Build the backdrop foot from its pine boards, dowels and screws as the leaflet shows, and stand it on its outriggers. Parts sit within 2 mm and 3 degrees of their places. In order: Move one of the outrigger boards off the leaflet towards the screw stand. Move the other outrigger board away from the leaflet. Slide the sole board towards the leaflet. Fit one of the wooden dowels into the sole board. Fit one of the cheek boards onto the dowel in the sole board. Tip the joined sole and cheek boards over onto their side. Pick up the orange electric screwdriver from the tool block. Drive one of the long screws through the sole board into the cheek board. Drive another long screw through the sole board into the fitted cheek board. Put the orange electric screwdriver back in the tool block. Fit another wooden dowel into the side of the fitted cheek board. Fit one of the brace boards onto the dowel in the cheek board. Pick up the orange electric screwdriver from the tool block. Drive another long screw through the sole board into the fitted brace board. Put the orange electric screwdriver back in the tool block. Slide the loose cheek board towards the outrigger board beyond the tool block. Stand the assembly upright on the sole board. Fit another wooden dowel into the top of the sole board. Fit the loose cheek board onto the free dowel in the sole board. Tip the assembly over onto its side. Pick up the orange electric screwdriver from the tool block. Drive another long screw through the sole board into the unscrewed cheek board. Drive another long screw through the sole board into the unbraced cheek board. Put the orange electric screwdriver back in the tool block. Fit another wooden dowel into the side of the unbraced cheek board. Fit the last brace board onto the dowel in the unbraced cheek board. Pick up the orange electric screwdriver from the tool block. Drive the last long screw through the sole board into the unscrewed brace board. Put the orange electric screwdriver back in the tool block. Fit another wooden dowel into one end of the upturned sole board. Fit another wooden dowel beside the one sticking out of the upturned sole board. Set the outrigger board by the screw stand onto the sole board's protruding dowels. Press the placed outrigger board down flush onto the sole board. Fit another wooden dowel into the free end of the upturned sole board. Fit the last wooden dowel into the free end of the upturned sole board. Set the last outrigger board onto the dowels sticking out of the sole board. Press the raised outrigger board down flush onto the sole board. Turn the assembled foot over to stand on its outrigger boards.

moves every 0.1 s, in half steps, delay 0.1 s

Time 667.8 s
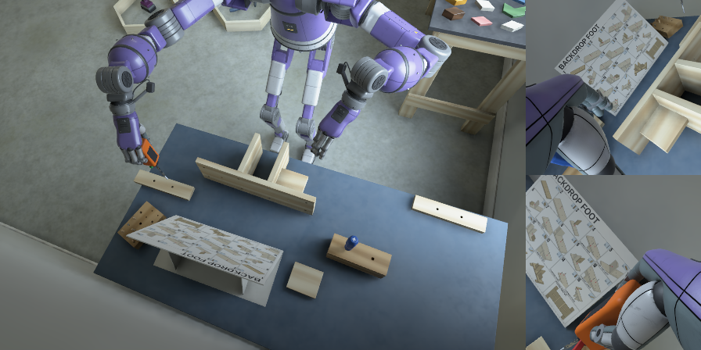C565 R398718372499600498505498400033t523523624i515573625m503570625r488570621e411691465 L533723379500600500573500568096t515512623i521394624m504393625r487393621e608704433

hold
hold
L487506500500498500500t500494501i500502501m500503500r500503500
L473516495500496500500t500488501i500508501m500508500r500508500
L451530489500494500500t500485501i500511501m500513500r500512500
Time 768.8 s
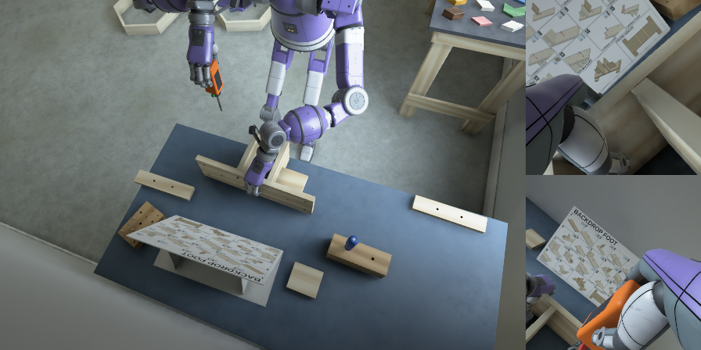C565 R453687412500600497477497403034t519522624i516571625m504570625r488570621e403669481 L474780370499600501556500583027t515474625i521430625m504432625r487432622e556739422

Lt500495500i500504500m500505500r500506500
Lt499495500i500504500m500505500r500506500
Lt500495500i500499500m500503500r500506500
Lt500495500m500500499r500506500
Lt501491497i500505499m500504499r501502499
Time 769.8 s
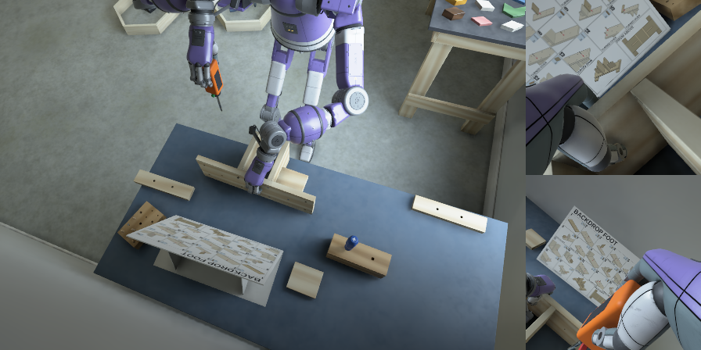C565 R453687412500600497477497403034t519522624i516571625m504570625r488570621e403669481 L474780370499600501556500583012t516464624i518436625m504438625r488441622e556739422

Lm501518492
Li499529486
L497498500
L497488500
L499476502497500500500
L499452502492500503500
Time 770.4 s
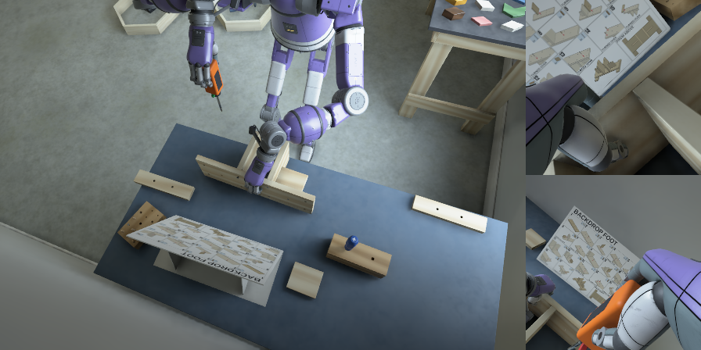C565 R452687412500600497477497403034t519522624i516571625m504570625r488570621e403669481 L474779370499600500556500583012t517464624i521436625m505439625r488442621e556739422

L502434504486498507500
L503422508474498512500e531490498
L505428512464500514500t504451466i499528487m500515492r500505498
L507436517460500516500
L509448521459500517500t502450466m500514493r500502500
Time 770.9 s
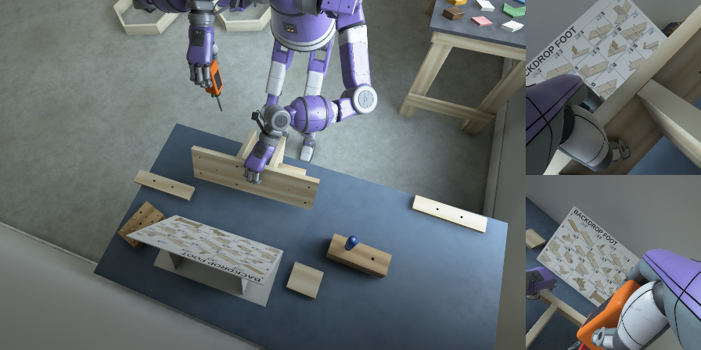C565 R452687412500600497477497403034t519522624i516571625m504570625r488570621e403669481 L474763371490597477554525580012t519466624i520437624m504441624r488445620e563738423

L509458521459500517500
L510462522457500519500
L512468523457500519500r500501500
L512472523456498517500e528532540
L511480528456498517500t502450466r500499500e523536547
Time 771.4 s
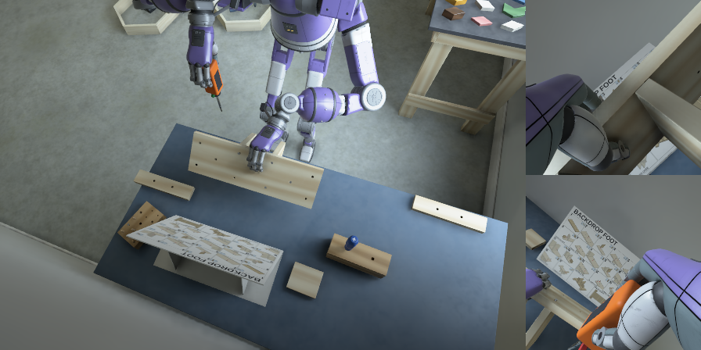C565 R452687412500600497477497403034t519522624i516571625m504570625r488570621e403669481 L476753375474576440546564562011t519466624i519437624m503441624r488445621e573747432

L512488529456500517500e520538554
L515494529456498517500e517538557
L516498530455498519500t501450466r501504499e513536556
L517504533455498519500e509530550
L517506536456498517500e505520536
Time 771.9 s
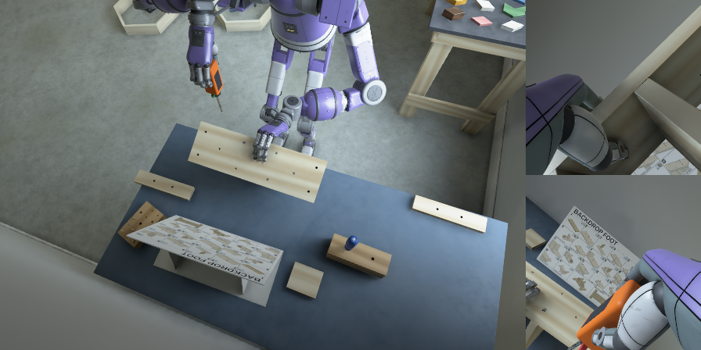C565 R452687412500600497477497403034t519522624i516571625m504570625r488570621e403669481 L480751383464536414529592526011t518466624i519437624m503441624r488444621e579758449

L517514541454500516500t501451466r500501500e502512525
L517516538459500514500e497508513
L514512530468500512500
L509506521478500510500t501451467r500500499
L505498510
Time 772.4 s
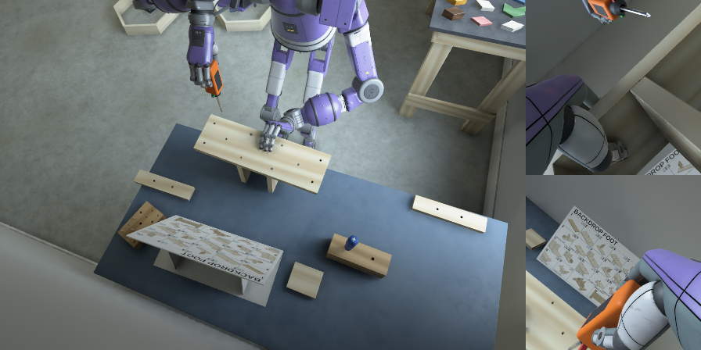C565 R452687412500600497477497403034t519522624i516571625m504570625r488570621e403669481 L484755391461502408517598495012t516465624i519437624m503440625r488442622e578761453

Lr500504498
L502494501497500500500r501507497
hold
hold
hold
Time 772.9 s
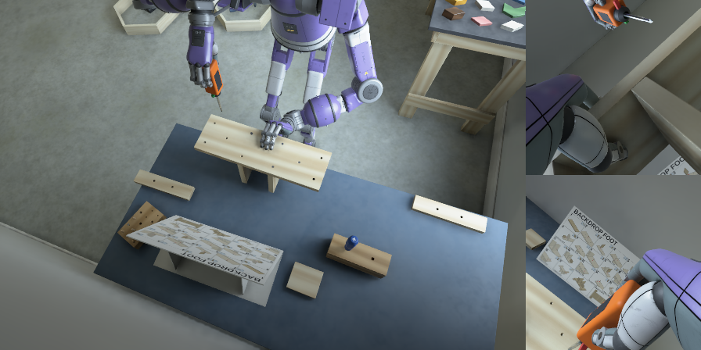C565 R452687412500600497477497403034t519522624i516571625m504570625r488570621e403669481 L484755391461500408516598493012t516465624i519437624m503440625r488443621e578761453

hold
hold
L502498501497500497500t501451467m502515493r500505498
L502500501495500496500
L500506500495500496500
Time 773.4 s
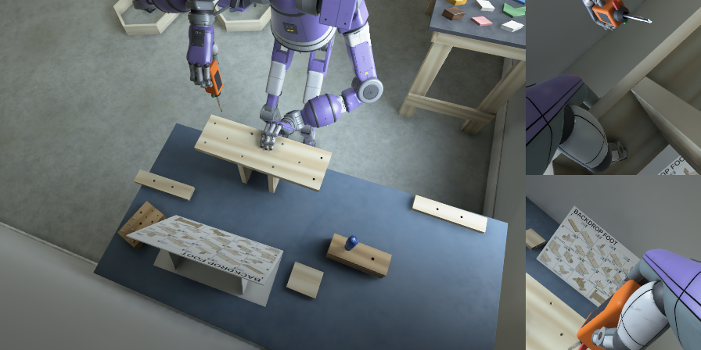C565 R452687412500600497477497403034t519522624i516571625m504570625r488570621e403669481 L484755391461500408517598493012t516465624i519437625m503440625r488443621e578761453

L499510502495500496500
L500510503
L502508501
L500506500
L499502502
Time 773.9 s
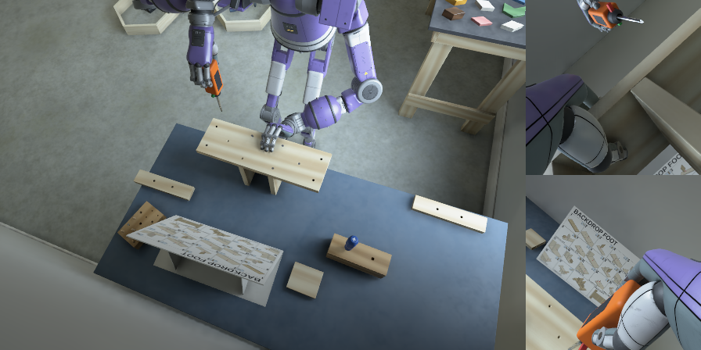C565 R452687412500600497477497403034t519522624i516571625m504570625r488570621e403669481 L484759391461499408519598491012t516465624i519437625m504440625r487443621e577761453

Lt500451468
hold
L502496501498500499500
hold
R502498501
R510506498
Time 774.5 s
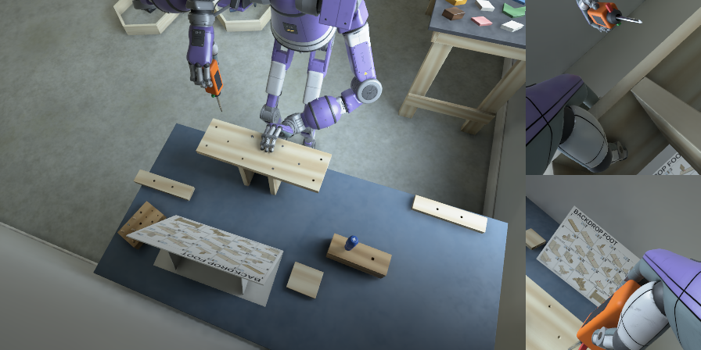C565 R452687412500600497477497403034t519522624i516571625m504570625r488570621e403669481 L484759391461499408520598491012t516465624i519437625m504440625r487443621e577761453

R522516493
R541532486
R555544479
R563550476
R565552477
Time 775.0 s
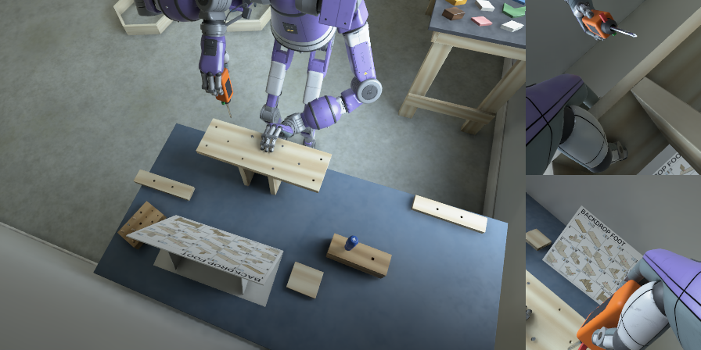C565 R462695408500600497477498403034t519522624i516571625m504570625r488570621e409672472 L484759391461499408520598491012t516465624i519437625m504440625r487443621e577761453

R557550480e530512465
R543546484498498499500e521512476
R523536491
R510530498
R504522501
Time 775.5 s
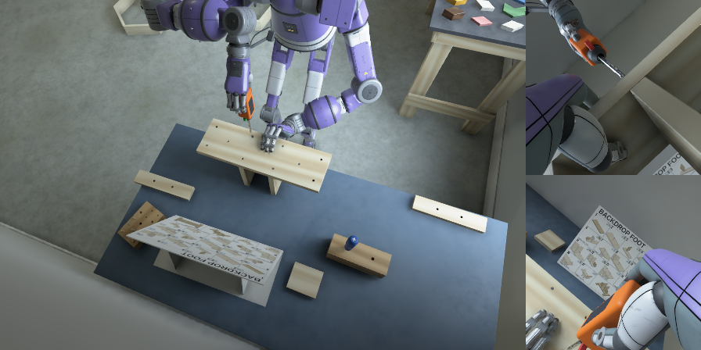C565 R474708403501600497478497402034t519522624i516571625m504570625r488570621e414676465 L484759391461499408520598491012t516465624i519437625m504440625r487443621e577761453

R502512501
hold
hold
hold
hold
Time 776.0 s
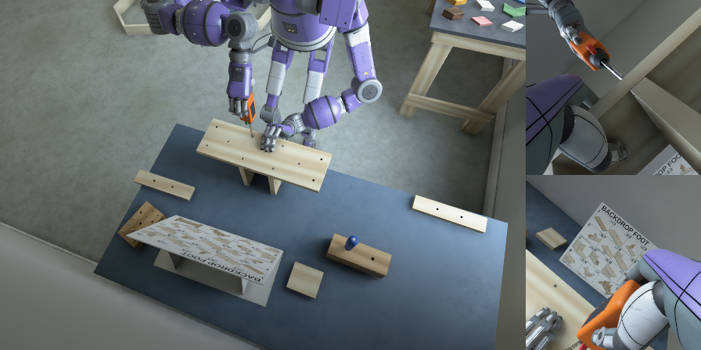C565 R474711403501600497478497402034t519522624i516571625m504570625r488570621e414677465 L484759391461499408520598491012t516465624i519437625m504440625r487443621e577761453

hold
R499496502
hold
R500496503
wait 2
R502500501
R500502503
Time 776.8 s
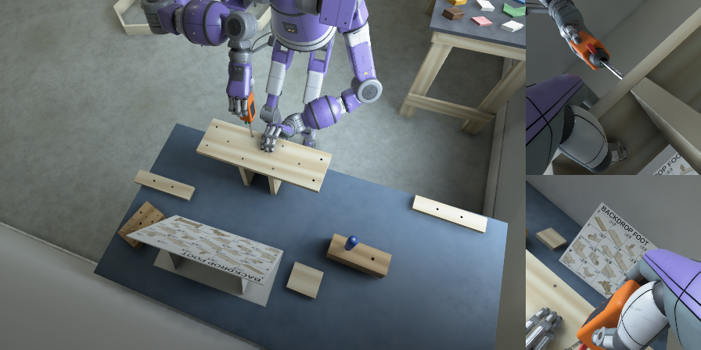C565 R474711403501600497478497402034t519522624i516571625m504570625r488570621e414677465 L484759391461499408520598491012t516465624i519437625m504440625r487443621e577761453

R500506503
R499508502
R500510500
R502514501 L499500502
R500520503 L500502500
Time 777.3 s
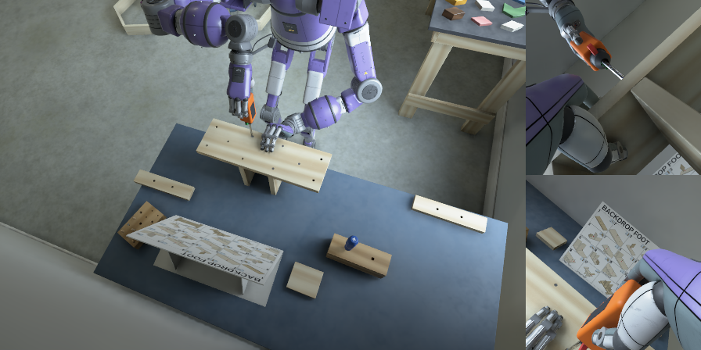C565 R474713403501600496478497402034t519522624i516571625m504570625r488570621e413678465 L484759391461499408520598491012t516465624i519437625m504440625r487443621e577761453

R497528503 L499504502
R497532503503500500500 L499504502498500499500
R497532500
R497532500r500497500 L500504500t499452468i500529486m501516492r501505498
Rr500492499 L500504500
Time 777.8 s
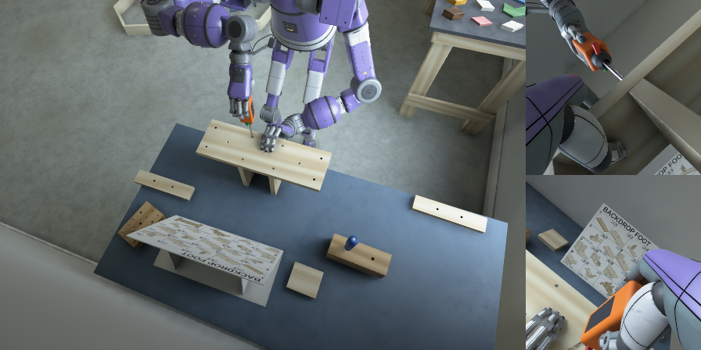C565 R475714403501600495479495402035t508521623i516570624m505572625r488575621e413679465 L484759391461498408519598490012t516465624i520436625m503440625r487443621e577761453

R497532503r500487498
R496534502r500483497 Li498528487
hold
R497534500
R499534502
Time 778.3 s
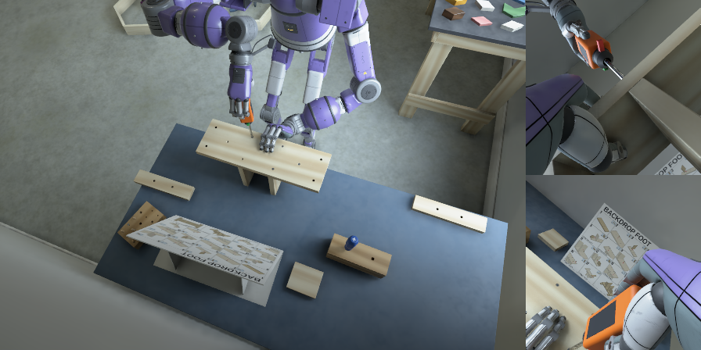C565 R474714403501600495480495402034t503519622i517567624m505570624r487572622e413680466 L484759391461498408519598490012t516465624i522436625m502440625r488442621e576761453

R499534502
Lm503517491
R497536500
hold
R497536503 Lm499515493
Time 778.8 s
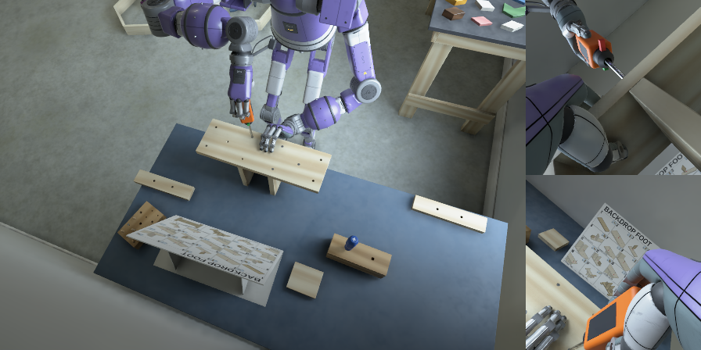C565 R475715403501600495480495402034t501518622i517565623m505569624r487572622e413680465 L484759391461498408519598490012t517465624i523436625m507440625r488443621e576761452

R497536503
R496536502
R497536500
hold
hold
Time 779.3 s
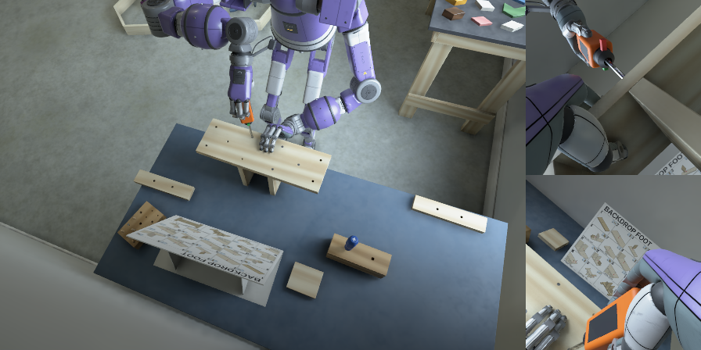C565 R475715403501600495480495402034t499517622i517564623m505569624r487572622e413680465 L484759391461498408519598490012t517465624i523436625m505439626r488443621e576761452

hold
R497534503
R497534503506504500500
hold
R495534503 Lm500516492
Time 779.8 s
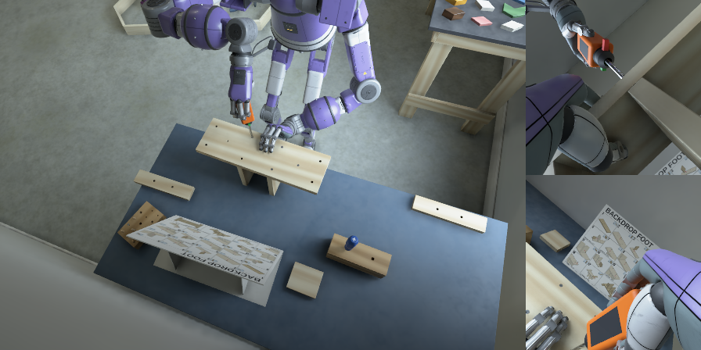C565 R475715403502600494481495402032t493518620i518562622m507569624r486571622e413681466 L484759391461498408519598490012t517465624i523436625m505439626r488443621e576761452

hold
hold
hold
R497530503
R497522503
R497510503 L502502504
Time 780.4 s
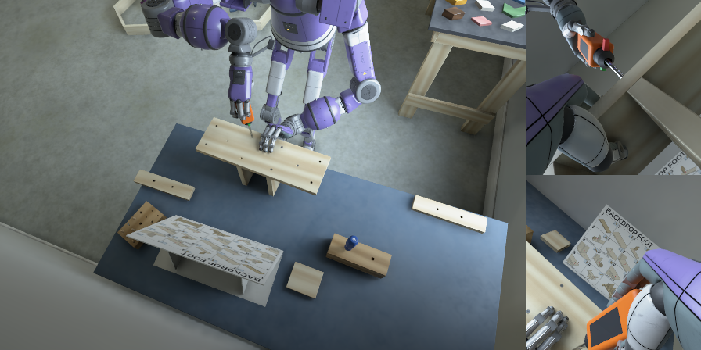C565 R475715403502600494481495402032t493518620i518562622m507569624r486571622e412681466 L484759391461498408519598490012t517465624i523436625m506439626r488443621e576761452

R497496503 L502498504
R497480503e506480500 L503496503
R497466503e504476501 L503496503
R499458502t513556474r502492497e506476502
R502460501t507555474i503470487r502494498e506476502 L502496501
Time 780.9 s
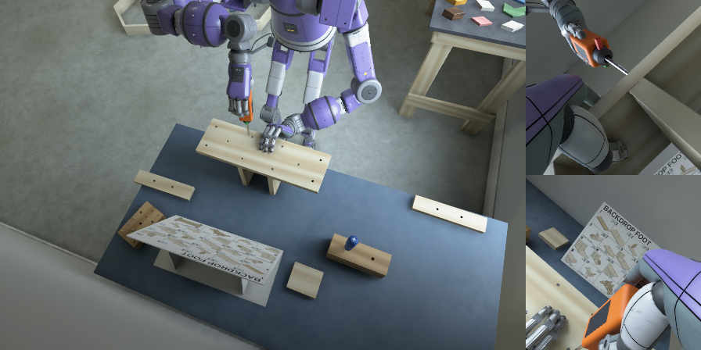C565 R474710403501600497479497402035t512517624i517567624m505568624r485565621e414676466 L484759391461498408519598490012t517466624i523437625m506440625r488443621e577761453

R502470501t505555474r502495498
R502480501r502495499
R499490502r502495498
Rt509554475i501470486
hold
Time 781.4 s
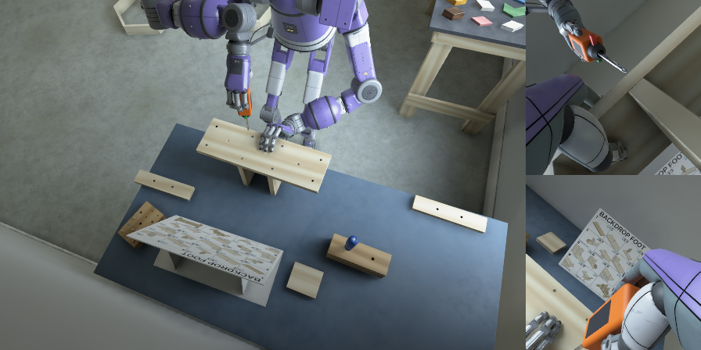C565 R474704403501600497479497402035t506518623i520566624m506570625r485568622e414674466 L484759391461498408519598490012t516466624i523437625m506440625r488443621e577761453

R502498501
L499502502t500460479i498521491m499512494r500503499
Lt497485495i499508498m500504498r500501500
L499500502501500498500t500501500i500499500m501500500r500499500
Lt500501500m501498500
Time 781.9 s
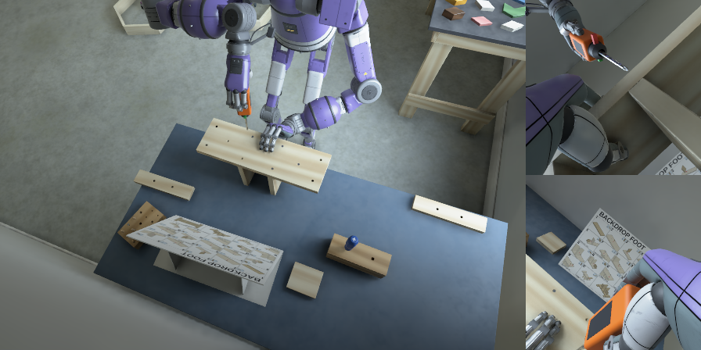C565 R474704404501600497479497402035t504518623i517566624m505570625r485569622e414674466 L484759391461498408519598490013t517466624i523437625m505440625r487443621e577761453

Lt500500499i500498500m500497500r500497500
Lt500500499i500497500m500497500r500497500
Lt500504499i500494500m500494500r500492500
Lt499511499i499489500m499490500r500488500
Lt499515500i499487500m499487500r500487500
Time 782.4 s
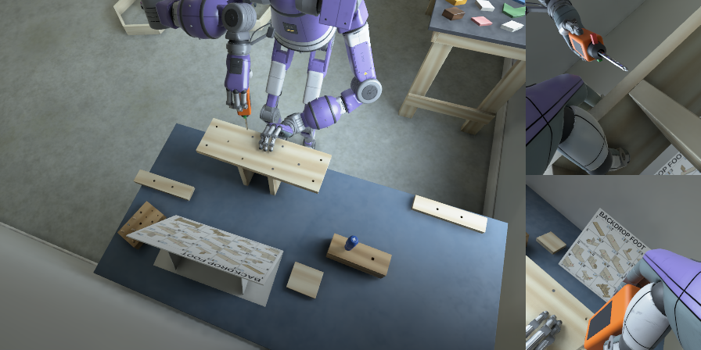C565 R474704404501600497479497402035t504518623i517566624m505570625r485569622e414674466 L484758391461499408520598490024t517472624i523431625m506434625r488436621e577761453

Lt499510500i499491500m499491500r500489500
Lt499504501i499498500m499496500
Li499502500
hold
Lt500499500
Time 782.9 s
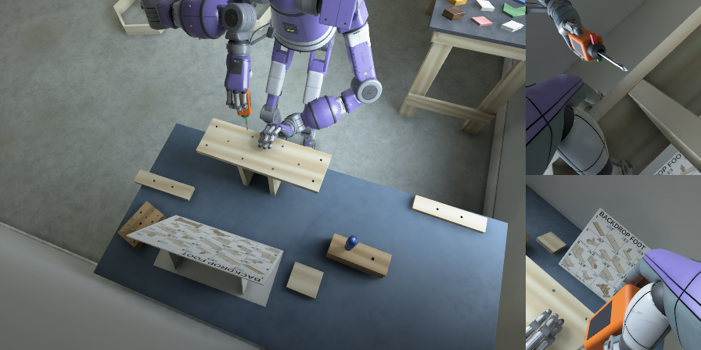C565 R474704404501600497479497402035t504518623i517566624m505570625r485569622e414674466 L484759392461499408520598490046t515484625i521422625m504424625r487423621e577761453

L502500501i500501500
L505500510
L510500522
L517502541
L523500556
